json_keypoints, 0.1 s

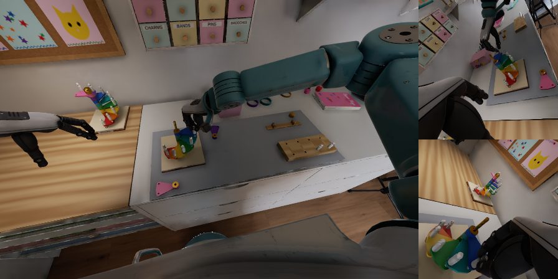R 485 -36 164, 7 2 -100, 76 64 6, 2, tips 15 37 124, 24 55 125, 6 53 125. L 416 304 231, 0 0 -100, -58 82 0, 96, tips 15 12 123, 21 -106 124, 4 -106 125. Base. Head -12 52. Camera 130 -16 541, 60 -13 -79, -21 -98 0
{"right": {"points": [476.8, -38.5, 284.1, 476.5, -43.4, 163.7, 493.2, -29.3, 165.1], "thumb": [15.0, 37.4, 124.1], "index": [24.1, 55.5, 125.4], "middle": [6.4, 53.2, 124.8]}, "left": {"points": [415.3, 303.4, 351.0, 382.3, 351.0, 231.0, 449.1, 256.2, 231.1], "thumb": [15.2, 12.0, 123.1], "index": [21.2, -105.7, 124.2], "middle": [4.1, -106.2, 125.3]}, "base": [0.0, 0.0, 0.000], "head": [-0.209, 0.906]}

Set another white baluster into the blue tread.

{"right": {"points": [476.8, -38.5, 285.1, 466.7, -51.7, 163.9, 503.1, -20.9, 166.9], "thumb": [15.0, 23.4, 124.1], "index": [24.1, 68.5, 125.4], "middle": [6.4, 68.2, 124.8]}, "base": [0.1, 0.1, 0.000], "head": [-0.208, 0.905]}
